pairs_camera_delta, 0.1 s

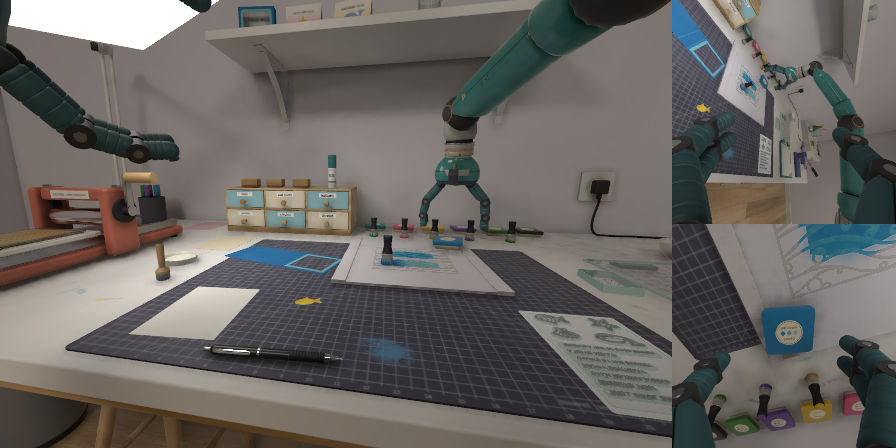R 272 -7 646, 6 94 32, -91 -8 41, 111, tips 0 -65 146, 12 63 147, -12 63 147. L -131 -118 221, 72 9 68, 40 -86 -31, 100, tips 0 59 145, 12 -58 146, -12 -58 147. Head -34 11. Camera 183, 0 -98 -18

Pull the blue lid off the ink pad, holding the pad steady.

R: position x=+0 y=+2 z=+2 rotation rx=+0.2 ry=+0.0 rz=+0.1 grip=+1 thumb thumb_x=+0 thumb_y=+0 thumb_z=+1 index index_x=+0 index_y=+0 index_z=+0 middle middle_x=+0 middle_y=+0 middle_z=+0 | L: position x=+0 y=+0 z=+1 rotation rx=+0.7 ry=+0.5 rz=-0.7 grip=+1 thumb thumb_x=+0 thumb_y=+0 thumb_z=+0 index index_x=+0 index_y=+0 index_z=+0 middle middle_x=+0 middle_y=+0 middle_z=-1
